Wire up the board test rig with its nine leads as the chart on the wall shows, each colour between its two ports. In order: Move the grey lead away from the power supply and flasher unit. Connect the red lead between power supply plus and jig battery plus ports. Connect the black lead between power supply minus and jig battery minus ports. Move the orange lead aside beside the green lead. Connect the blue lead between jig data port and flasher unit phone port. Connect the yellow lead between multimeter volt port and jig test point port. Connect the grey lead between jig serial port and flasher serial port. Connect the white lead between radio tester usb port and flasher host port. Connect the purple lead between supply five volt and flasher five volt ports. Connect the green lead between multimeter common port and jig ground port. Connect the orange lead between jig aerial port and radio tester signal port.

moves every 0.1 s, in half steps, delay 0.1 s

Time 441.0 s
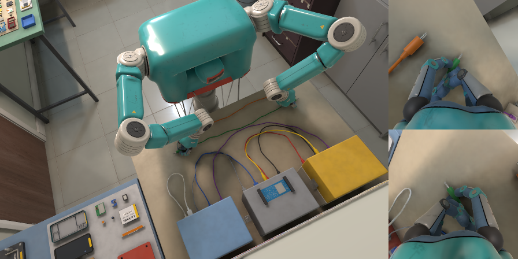C563 R452750353446582478575558531000t500524580i512500621m500495597r492500621e430667332 L579752408553581524575442533000t500476579i510500621m500505597r491500621e602658407

Ri492500499r510500495
Ri485500491r514500490
hold
Ri486500491r515500490
Rr514500491
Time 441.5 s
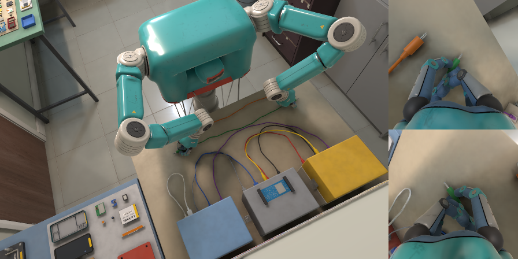C563 R452750353446582478575558531000t500524579i512500621m500495597r492500620e430667332 L579752408553581524575442533000t500476580i510500621m500505597r491500621e602658407

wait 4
Ri487500493
hold
hold
R502496500 L500496498
